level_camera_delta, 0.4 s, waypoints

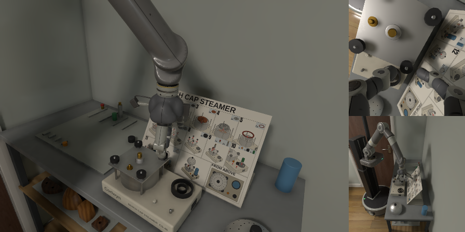R -6 381 535, 0 100 0, 19 0 98, 35, tips 0 -30 176, 30 125 157, 0 28 178, -30 125 157. Base. Camera 1342, 3 45 89, 100 -7 0

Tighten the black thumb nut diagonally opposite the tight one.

R500520500500499500501t500500500i500500500m500499500r500499501 B500500500
